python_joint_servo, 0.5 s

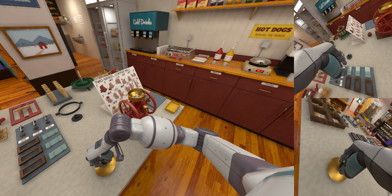R joints 65 29 -59 127 53 -77 1, 479 93 50, 0 0 -100, 23 97 0, 15, tips 21 38 153, 34 74 154, 9 74 154. L joints 109 80 -66 109 96 -69 -3, 662 424 338, 1 0 -100, -85 53 0, 13, tips 22 -41 154, 34 -75 155, 9 -75 155. Torso joints 451. Base. Head -22 37. Camera 211 -33 601, 74 -30 -61, -38 -93 0
right.servo_j([1.138, 0.512, -1.027, 2.223, 0.931, -1.350, 0.013])
right.gripper.move(0.015)
right.move_thumb(0.021, 0.038, 0.153)
right.move_index(0.034, 0.074, 0.154)
right.move_middle(0.009, 0.074, 0.154)
left.servo_j([1.898, 1.392, -1.150, 1.894, 1.670, -1.209, -0.050])
left.gripper.move(0.013)
left.move_thumb(0.022, -0.041, 0.154)
left.move_index(0.034, -0.075, 0.155)
left.move_middle(0.009, -0.075, 0.155)
torso.move(0.451)
base.move(0.000, 0.000, 0.000)
head.move(-0.385, 0.650)

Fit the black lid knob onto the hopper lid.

right.servo_j([1.054, 0.460, -1.019, 2.306, 0.580, -1.507, 0.439])
right.gripper.move(0.000)
right.move_thumb(0.023, 0.065, 0.143)
right.move_index(0.032, 0.060, 0.149)
right.move_middle(0.008, 0.061, 0.148)
left.servo_j([1.897, 1.392, -1.150, 1.893, 1.671, -1.209, -0.052])
left.move_middle(0.008, -0.075, 0.155)
